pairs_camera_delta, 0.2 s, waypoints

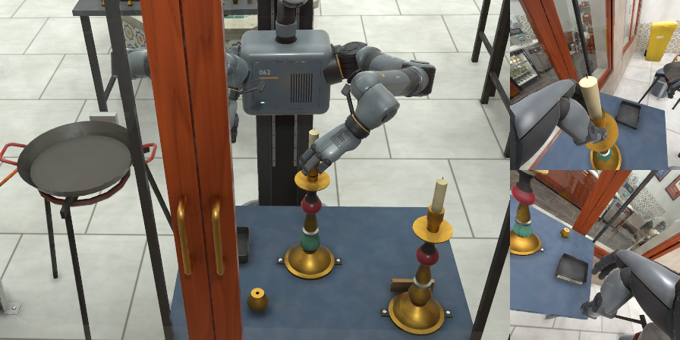R -77 -69 1824, 2 79 61, -34 58 -74, 60, tips 17 8 123, 27 85 125, 6 85 124, -13 40 67. L 146 -20 1577, -30 49 82, 73 -44 53, 40, tips 17 -18 123, 26 -75 125, 6 -75 125, -13 -41 67. Base. Camera 1314, -3 -79 -61

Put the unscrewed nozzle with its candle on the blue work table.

R: position x=-1 y=+0 z=+0 rotation rx=+0.0 ry=-0.6 rz=-0.5 grip=-1 thumb thumb_x=+0 thumb_y=+0 thumb_z=+0 index index_x=+0 index_y=+0 index_z=+0 middle middle_x=+0 middle_y=+0 middle_z=+0 ring ring_x=+0 ring_y=+0 ring_z=+0 | L: position x=-1 y=+0 z=+0 rotation rx=+0.5 ry=+13.1 rz=+10.2 grip=-1 thumb thumb_x=-1 thumb_y=+0 thumb_z=+0 index index_x=+0 index_y=+0 index_z=+0 middle middle_x=+0 middle_y=+0 middle_z=+0 ring ring_x=+0 ring_y=+0 ring_z=+0 | base forward=+0 left=+0 turn_left=+0.1
